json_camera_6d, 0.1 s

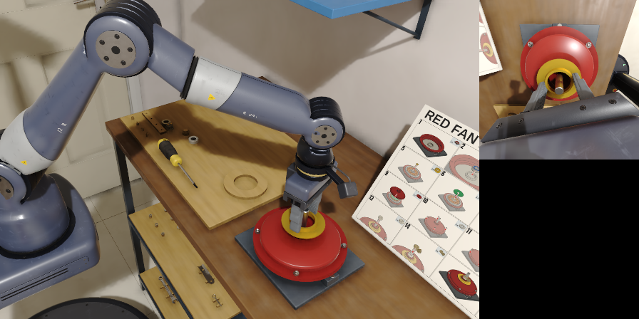R 129 114 837, -3 78 62, -62 47 -62, 53. Base. Camera 715, 3 -78 -62
{"arm": {"position": [0.129, 0.114, 0.837], "rotation": [0.780, 0.410, -0.473, -0.625, 0.470, -0.623], "gripper": 0.053}, "base": [0.000, 0.000, 0.000]}

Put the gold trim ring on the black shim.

{"arm": {"position": [0.128, 0.133, 0.851], "rotation": [0.780, 0.409, -0.473, -0.625, 0.470, -0.623], "gripper": 0.047}, "base": [0.000, 0.000, 0.000]}
